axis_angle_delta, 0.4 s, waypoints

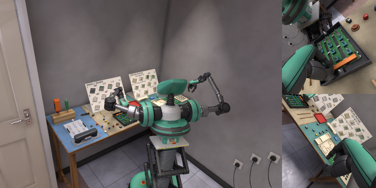R 333 -332 293, 3 1 -100, 65 76 3, 5, tips 15 32 124, 15 62 126, 7 44 74, -10 40 66, -21 39 59. L 433 312 40, 0 0 -100, 89 46 0, 0, tips 15 -39 125, 17 -49 125, 6 -43 69, -10 -41 61, -21 -40 55. Base. Camera -1140 617 1065, 85 -26 -45, -25 -97 8

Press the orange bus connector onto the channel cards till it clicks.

right position: 0.2 0.1 0.0; rotation: -0.38 0.93 0.00 0.1; gripper: 0.6; thumb: 0.0 0.0 0.0; index: 0.0 -0.1 0.0; middle: 0.0 0.0 0.0; ring: 0.0 0.0 0.0; little: 0.0 0.0 0.0
left position: 0.2 0.1 0.2; rotation: 0.41 0.88 0.22 0.2; gripper: 0.0; thumb: 0.1 -0.8 -0.2; index: 0.1 0.7 -0.3; middle: 0.0 0.0 -0.1; ring: 0.0 0.0 0.0; little: 0.0 0.0 0.0
base: 0.0 0.0 0.0
